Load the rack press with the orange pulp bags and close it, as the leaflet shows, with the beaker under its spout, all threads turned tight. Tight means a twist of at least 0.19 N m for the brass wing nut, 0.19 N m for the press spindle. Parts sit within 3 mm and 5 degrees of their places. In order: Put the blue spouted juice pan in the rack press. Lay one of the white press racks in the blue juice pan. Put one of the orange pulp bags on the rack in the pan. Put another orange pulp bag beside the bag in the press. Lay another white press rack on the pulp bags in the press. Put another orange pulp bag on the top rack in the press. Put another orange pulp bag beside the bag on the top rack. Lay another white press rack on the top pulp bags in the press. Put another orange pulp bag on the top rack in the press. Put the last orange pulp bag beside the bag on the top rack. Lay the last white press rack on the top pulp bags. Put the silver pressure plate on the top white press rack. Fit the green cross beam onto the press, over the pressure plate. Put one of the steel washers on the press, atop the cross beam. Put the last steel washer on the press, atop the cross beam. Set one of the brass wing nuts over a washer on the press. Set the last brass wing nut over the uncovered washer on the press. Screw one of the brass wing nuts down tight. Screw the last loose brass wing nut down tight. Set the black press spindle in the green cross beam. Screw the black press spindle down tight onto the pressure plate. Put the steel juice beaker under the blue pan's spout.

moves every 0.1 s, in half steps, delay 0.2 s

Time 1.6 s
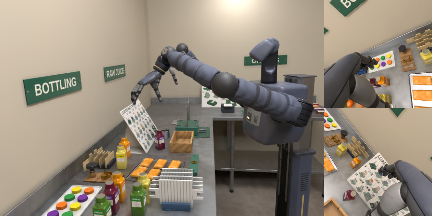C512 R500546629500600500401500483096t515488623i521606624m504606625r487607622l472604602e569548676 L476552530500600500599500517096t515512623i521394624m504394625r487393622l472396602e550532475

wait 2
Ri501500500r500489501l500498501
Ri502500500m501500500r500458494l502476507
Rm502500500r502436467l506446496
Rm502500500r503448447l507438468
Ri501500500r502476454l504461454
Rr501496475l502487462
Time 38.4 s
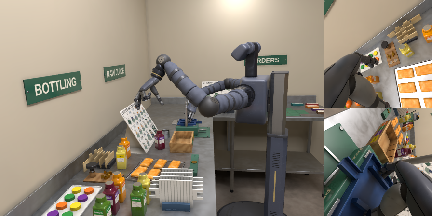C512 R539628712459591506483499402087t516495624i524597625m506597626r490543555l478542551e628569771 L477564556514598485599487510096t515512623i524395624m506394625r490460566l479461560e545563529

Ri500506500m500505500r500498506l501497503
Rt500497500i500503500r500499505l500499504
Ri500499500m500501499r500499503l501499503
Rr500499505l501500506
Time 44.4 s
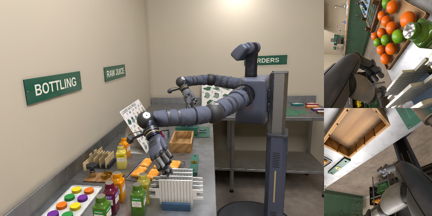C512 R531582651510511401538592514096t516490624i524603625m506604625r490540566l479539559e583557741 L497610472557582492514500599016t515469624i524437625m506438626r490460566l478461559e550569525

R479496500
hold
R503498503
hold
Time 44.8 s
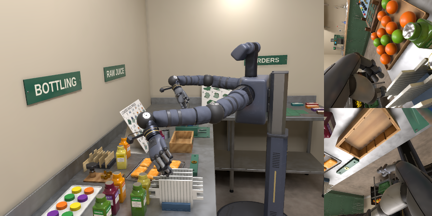C512 R524580650510510401538592513096t516490624i524603625m506604625r490540566l479539559e579556735 L497610472557582492514500599016t515469624i524437625m506438626r490460566l478461559e549569525

hold
Ri500502499
Rt500493497i499509496m500505498r500500506l500499501
Rt499484492i498518490m499513493r499508526l501498514
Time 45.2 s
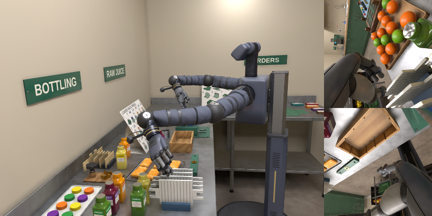C512 R524580651509510401537592513096t516490624i524603625m506604625r490540566l479539559e579556735 L497610472557582492514500599016t515469624i524437625m506438626r490460566l478461559e549569525

Rt500477486i498523485m498520489r496544547l497519540
Rt497480486i498519485m498520487r493579536l492561540
Rt499488490m498512491r495576515l489582513
Rt500495494m499508493r502547495l492568486
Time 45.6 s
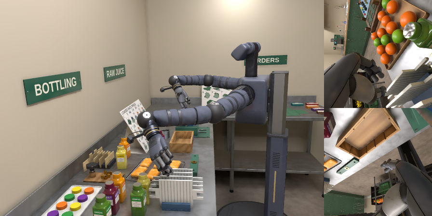C512 R524580651509510401537592513096t515468612i522625611m505622615r483576614l476556599e579556735 L497610472557582492514500599016t515469624i524437625m506438626r490460566l478461559e549569525

Rr504516494l498530483
Rr504511494l501509491
Rl501504496 L500512500
L502532501
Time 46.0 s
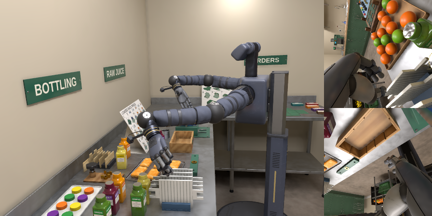C512 R524580651509510401537592513096t515464606i521630607m504630608r486623609l469621588e579556735 L497610472557582492514500599016t515469624i524437625m506438626r490460566l478461559e549569525

L501546502
Rl500501499 L500548500
L500542500
L499534502
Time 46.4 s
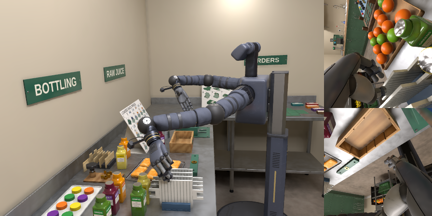C512 R524580651509510401537592513096t515464606i521630607m504630608r488631604l469625584e579556735 L497617472557582492514500599016t515469624i524437625m506438626r490460566l478461559e550570525

L501522502t500495500i500505500m500505500
hold
L501500502t500495500i500505500m500506500
Lt500495500i500505500m500506500
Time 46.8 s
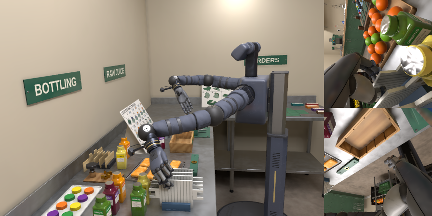C512 R524580651509510401537592513096t515464606i521630607m504630608r488631604l469625583e579556735 L497623472557582492514500599010t515466625i524441626m506441626r490460566l478461559e549573525

Lt500495500i500505500m500506500
Lt500499500i500506500m500501500
Lt500493498i499503499m500504498
Lt502479492i498508496m500509494r500500498l501499498
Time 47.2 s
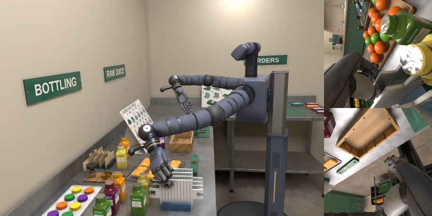C512 R524580651509510401537592513096t515464606i521630607m504630608r488631604l469625583e579556735 L497623472557582492514500599003t515464625i524445626m506445626r490460566l478461559e549572525

Lt504467484i496514493m499515491r500500497
R503484509t500507507i500491508m500492508r500492507l502493508 L500492500t505465481i496516492m499517490l501499497
R509454526500502500500t500512510i500488510m500488510r500488510l503490511e512490516 L500476500t504466482i496517492r500500497
R508448534501514502500i500489509e522490532 L502452501r500500497l500500498
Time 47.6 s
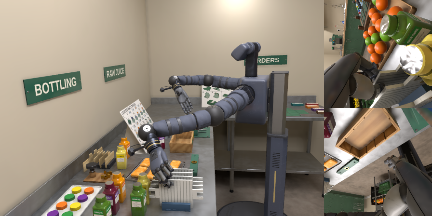C512 R524580651510510401538592513096t515464606i521630607m504630608r488631605l469625583e579556735 L497623472557582492514500599000t515461624i523446625m507446625r490460564l479461557e549572525

R504470528503532505500t500504504i500499501m500499500l501496504 L503426503l500500498
R499492518502546507500t500508504i500495502m500498500l500498501 L501410502r500500497l500500498
R496502511502550507500t500498498i500498501m500498501 L502406501i502520491l500499498
R494506506504550507500t500499499e546468541 L500408500500502500500
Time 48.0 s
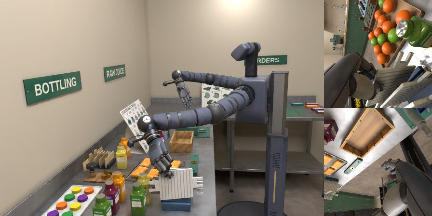C512 R524572656493512401537592508096t515475616i521620615m504621616r488619614l472616594e584554741 L497611472557582492514500599000t515460624i518444625m504447625r490460561l479460555e550570524

R493508502505550506500t500498499e541456529 L494410500500510500500i502521491m501515492r500499498l500499498
R495510496505548506500t500506503i500497502m500499501e533452516 L484418504498520501500t503468483m501514492l500499498
R496510493505542506500t500517507i500490504m500495502e529434502 L474432511498528501500
R500510487503538503500t500499500i500501500m500501500e528384471 L467444513498534501500t501468483i499520491m499515491r499499498
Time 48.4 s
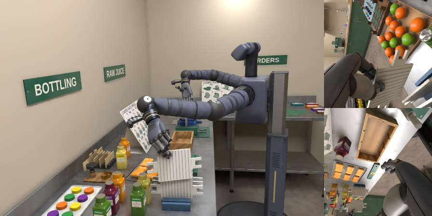C512 R521574658457513411534594498096t515475616i521617617m504618618r488619614l472615594e594548751 L496592472556582490519499598000t516460624i519444626m505448625r490459558l478459553e549566525

R496520478503538503500t500495498m500501500e527338425 L459448519499540502500
R492532470505542504500e518332378 L456446522499542502500
R489530480505536504500e508382383 L453442530499544504500
R493516496504520501500 L450438541501548504500
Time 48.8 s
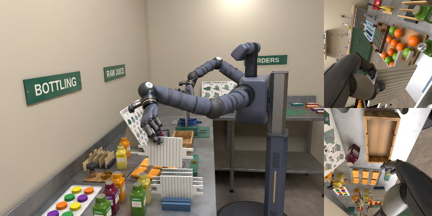C512 R519578653430513430528595490096t515477617i521617618m504618619r488619614l472615594e600516737 L486578476548583473547501588000t516460624i519445626m507447625r490458556l478459551e549564525

R496504505 L450436556501550504500
L453438565499550504500e497486503
L459444565499548504500t500468483m497516490r500499500
L464452564501548504500
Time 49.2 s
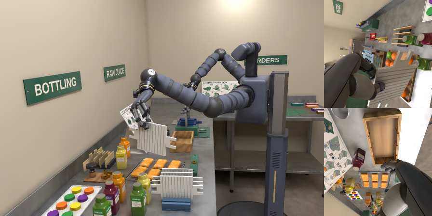C512 R518581653424514437527596489096t515476617i521617617m504618619r488619614l472615594e601509728 L476566484535584459573503569000t516460624i519445626m507447625r490458556l478459551e548563526

L466456569503550503500
L470458579503550503500
L474460586503550503500
L477464589503550503500
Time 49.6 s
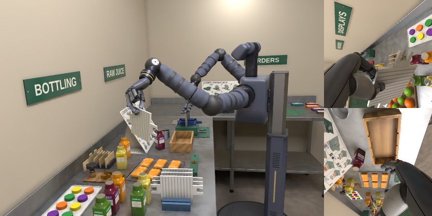C512 R518580653424514437527596489096t515476617i521617617m504618619r488619614l472615594e601509728 L467555501514585450594505534000t516460624i519445626m507447625r490457556l478458551e547560526

L483468589503548503500t499468483i500520490
L488474586503548503500
L492482567504538501500i499519491m497517490
L498492533502520501500i497510496m497519489
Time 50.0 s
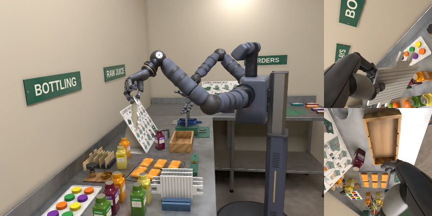C512 R518580653424514437527596489096t515476617i521617617m504618619r488619614l472615594e601509728 L462548520493586450600507497000t515461624i525447625m508446626r490457556l478458551e546560527

Li497506498m496520488
L501500498
Lt504468484i496509496
L500496521502510501500
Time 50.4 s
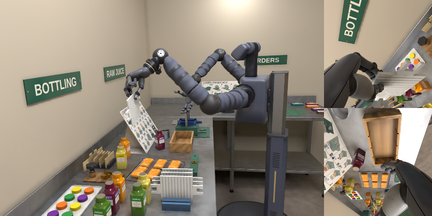C512 R518580653424514437527596489096t515476617i521617617m504618619r488619614l472615594e601509729 L462547524488587452599507489000t513460624i525447625m507445626r490457556l478458551e546560527

L500488556502530501500i496511495
L502486582504544501500i497513494
L504488591504550501500e502494499
L508492590504550501500e502498499
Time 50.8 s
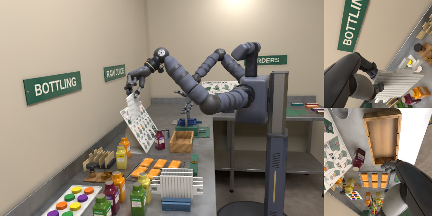C512 R518580653424514437527596489096t515476617i521617617m504618619r488619614l472615594e601509729 L461546532481587455596507475000t513460624i523446625m507445626r490457556l478458551e546560528

L513494588504550501500
L517500589504550499500
L518502591504550499500t505468484i497512495m497521488
L523506591504550499500
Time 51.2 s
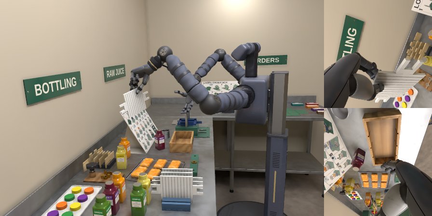C512 R518580653424514437527596489096t515476617i521617617m504618619r488619614l472615594e601510729 L463545551466588467581509442000t513460624i524447625m507445626r490457556l478458551e546560528

L528508588504550499500
L531512583505550497500
L534514579505550497500
L539518579505550497500e500502500
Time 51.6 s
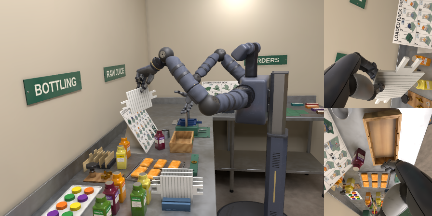C512 R518580653424514437527596489096t515476617i521617617m504618619r488619614l472615594e601510729 L467546571457589484554511416000t514460624i524446625m507446626r490457556l478458551e545561528

L543522580505550497500
L545524579505550497500
L546524577503550497500
L546524575503550497500
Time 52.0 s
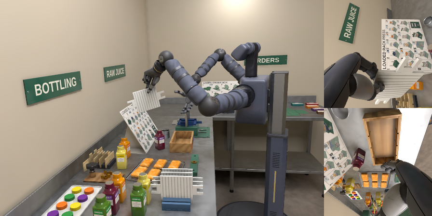C512 R518580653424514437527596489096t515476617i521617617m504618619r488619614l472615594e601510729 L477551591456590505515513402000t514461624i524446625m507446626r490457556l478458551e544563529

L547526573503550497500
L549528573501550496500t505468484i497513494m498520487
L548530575501550496500
L548530575502550494500e469510532
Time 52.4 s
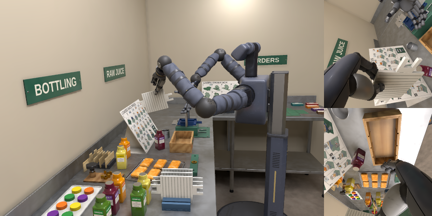C512 R518580653424514437527596489096t515476617i521617617m504618619r488619614l472615594e601510729 L488557608463591521479514403000t514461624i524446625m507446626r490457556l478458551e540565533

L547528573502550494500t505468484m499519489
L547528573501550496500
L546528575501548496500
L546528575499548496500
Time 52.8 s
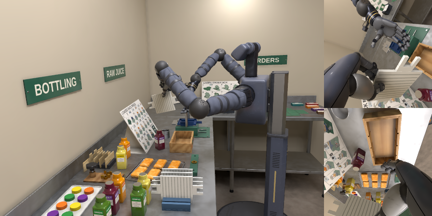C512 R518580653424514437527596489096t515476617i521617617m504618619r488619614l472615594e601510728 L497562622475591532449516415000t515461624i525446625m506446626r490457556l478458551e535567538

L546528575499550496500
L535522557499540496500
L517510526
L505502504500504500500
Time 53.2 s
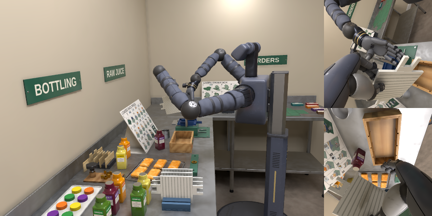C512 R518581653424514437527596489096t515476617i521617617m504618619r488619614l472615594e601509728 L508569639492592539421518441000t515461624i525446625m507446626r490457556l478458551e525572555

hold
L501498498
Lt506468484m498520488
hold
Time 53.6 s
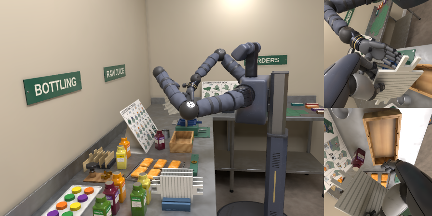C512 R518580653424514437527596489096t515476617i521617617m504618619r488619614l472615594e601510729 L509570640493592539420518442000t515461624i525446625m507446626r490457556l478458551e525572556

R501500502 L499498502
L499498502
hold
hold
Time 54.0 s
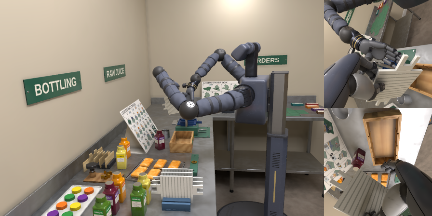C512 R518580653424514437527596489096t515476617i521617617m504618619r488619614l472615594e601510729 L509569640493592539420518442000t516461624i525446625m506446626r490457556l478458551e525572556

R479508487492494506500
R458514473484490510500
R449514468484492510500
R454508465490494505500
R466502467
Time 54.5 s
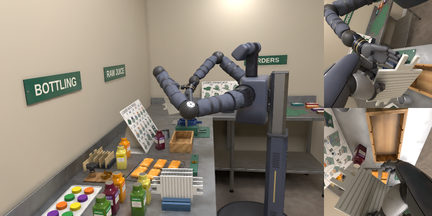C512 R512582649426506433523596484096t515476617i521617617m504618619r488619614l472615594e593520732 L509569640493592539420518442000t516461624i525446625m506446626r490457556l478458551e525572556

R477500472
R488500486
hold
hold
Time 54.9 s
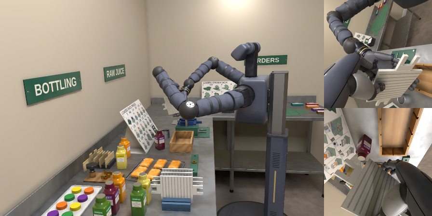C512 R505583643428503431522596481096t515476617i521617617m504618619r488619614l472615594e588524728 L509569640493592539420518442000t516461624i525446625m506446626r490457556l478458551e525572556

Rt500502501i500494503m500496503r500496503l500499502
Rt500505503i500494504m500495503r500495503l500498503
R501498498i500494504m500495504r500494503l500497503 L501498498
Ri501500500m500495503r500494503l500495504
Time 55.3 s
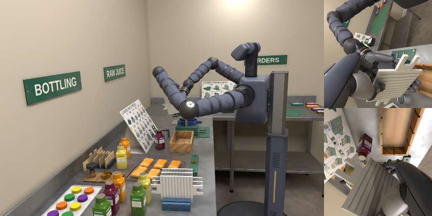C512 R505583643427503431522596481096t515477617i521615619m504616620r488617616l472615594e588524728 L509569640493592539420518442000t516461624i525446625m506446626r490457556l478458551e525572556

Rt500498499m500495503l500495503 Lt506468484i495515494
Ri500500499m500494502r500496502l500496503
Rm500494502r500496502l500495503
Rm500495501l500495503 Lt505468484i497518492m499518489
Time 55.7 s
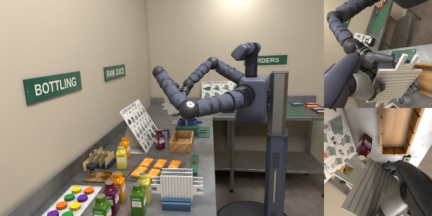C512 R505583643427503431522596481096t515478618i522614619m504609624r488610619l472609599e588524728 L509569640493592539420518442000t516461624i524445626m506447625r490457556l478458551e525572556

Rm500496501r500502500l500499500
Rm500495500l500502499
Rm500495500 Li493510495m500517490
Rt500505502i500499501m500499500r500498501l500501500
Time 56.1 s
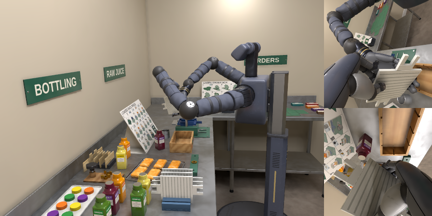C512 R505583643427503431522596481096t515476617i521614619m504604625r488609620l472605601e588524728 L509569640493592539420518442000t517462624i528447625m505447625r490457556l478458551e525572556

Rt500510504i500496502m500499501l500498501
Rt500515505i500493503m500498501r500496501l500497502 Lt505467483i495515493m500516490
Rm500495501r500496501
Rt500512503i500491503m500492500l500498501
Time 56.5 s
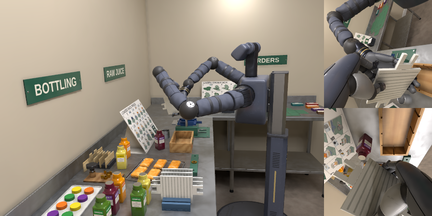C512 R505583643427503431522596481096t515481619i521613620m504603625r488610620l472607600e588524728 L509569640493592539420518442000t516461624i525445626m505447625r490457556l478458551e525572556

Rl501497502
Rt499510502 Lm498517489
R499500502500500500500t498510502l501498501
Rl500497502
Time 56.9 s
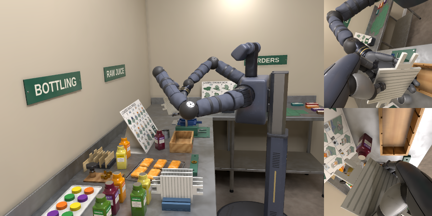C512 R505583643427503431522596481096t516483620i521613620m504603625r488610620l472607600e588524728 L508569640493592539421518442000t517461624i527445625m507447625r490457556l478458551e525572556

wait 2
Rt497509502r500496501l500497502 Lt501483493i496508497m498509495
Lt499500500i500501500m500501500
Lt500501500i500498500m500499500
Lt500502500i501497500m501497500
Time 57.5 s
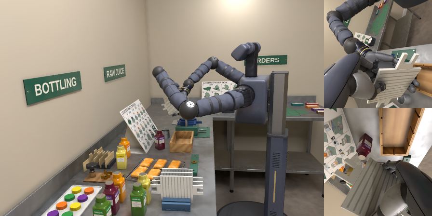C512 R505583643427503431521596482096t515483620i521612620m504602625r487609620l472607601e588524728 L508569640493592539421518442001t517462625i527445626m506447625r490457556l478458551e525572556

L502500501t501502499i501496499m500496499
Lt500506500i500492500m500491500r500501502l500501501
Rt495509501m501493501r501497501 Lt499508499i499493500m500491500r500501504l500501504
Lt498506500i498495500l500501503
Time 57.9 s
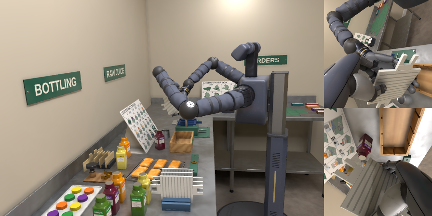C512 R505583643427503431521596481096t516482620i521612620m504602625r487609620l472607601e588524728 L509569640493592539420518442008t517466625i528442625m507444625r490457556l478459551e525572556

Lt499502500i497498500r500501506l501501505
Lt499499500m499499500r500501505l501501504
L502486494i498500500r500501505l501501504e502488494
L503462484r500500502
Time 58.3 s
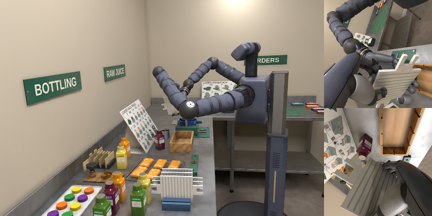C512 R505583643427503431522596481096t515483620i521612620m504602625r488609620l472606601e588524728 L509569640493592539420518442021t516472624i525435625m507436625r490459563l479460557e525572556

L504446474498492499500r500500502
L501446469496480499500r500500501l500500501
L495456469492466498500
L489472474490454497500
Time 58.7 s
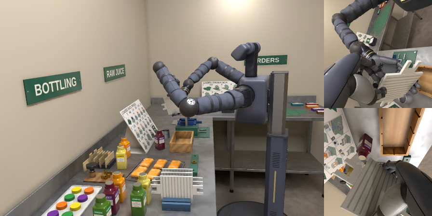C512 R505583643427503431522596481096t515483620i521612620m504602625r488609620l472606601e588524728 L509561636491592537423518439020t515471624i524436625m506435625r490460566l479461559e525569555

L489484476489446495500
L488488478490444493500
Rt496508502r500496501l501498501 L487492479490446493500
L486496479490446493500e519484472
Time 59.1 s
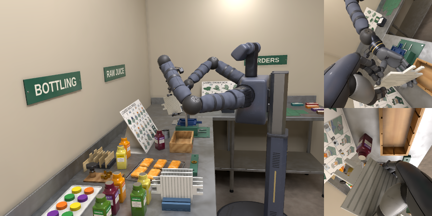C512 R505583643427503431522596481096t515483620i521612620m504602625r488609620l472606601e588524728 L506556630483595526450514415020t515471624i524436625m506435625r490460566l478461560e528564549

R500500500 L485500481492446491500e518486474
L484502483495446490500e518488476
R521498506 L482504484495446488500
R559494520 L480508483495446488500
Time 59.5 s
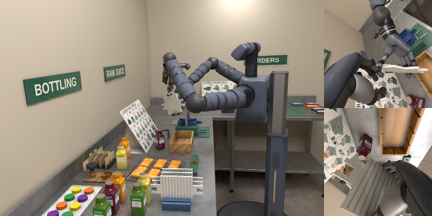C512 R505583643427503431522596481096t515482620i521612620m504602625r488608620l472606601e588524728 L502555625482598511493510401020t515471624i524436625m506435625r490460566l478461560e533560542

R586486533 L481510486495444488500
R594476535 L481512486497444489500
R585472545 L479514485499446489500
R570474559 L478520483500446487500
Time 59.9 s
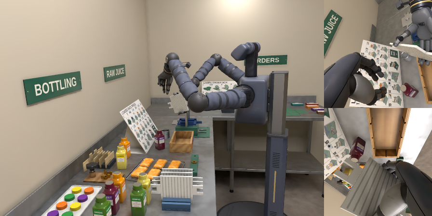C512 R518581648427503431521596481096t515482620i521612620m504602625r488608620l472606601e595518733 L499557622488599503530506405020t515471624i524436625m506435625r490460566l478461560e534559540

R548480561502494499500 L476522484502446488500
R525488549510482495500 L475522486502446488500
R508492534515472492500 L481518488501458490500
R498494520519466491500 L490510493501480496500
